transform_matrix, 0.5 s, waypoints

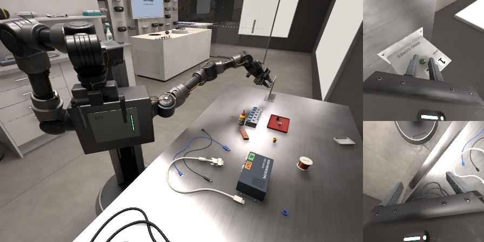R 387 1 243, 0 0 -100, 0 100 0, 110. L -41 1018 94, 6 78 -63, -28 62 74, 27. Base. Camera 896 91 544, -80 25 -54, 30 96 0
right matrix: -1.000 -0.001 0.000 0.387 -0.001 1.000 0.000 0.001 0.000 0.000 -1.000 0.243; gripper: 0.110
left matrix: -0.960 -0.275 0.058 -0.041 -0.130 0.616 0.777 1.018 -0.249 0.738 -0.627 0.094; gripper: 0.027
base: 0.000 0.000 0.000

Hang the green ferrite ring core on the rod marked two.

right matrix: -1.000 -0.001 0.001 0.388 -0.001 1.000 0.000 0.001 -0.001 0.000 -1.000 0.242
left matrix: -0.958 -0.282 0.062 -0.062 -0.130 0.613 0.779 0.983 -0.257 0.738 -0.624 0.114; gripper: 0.050
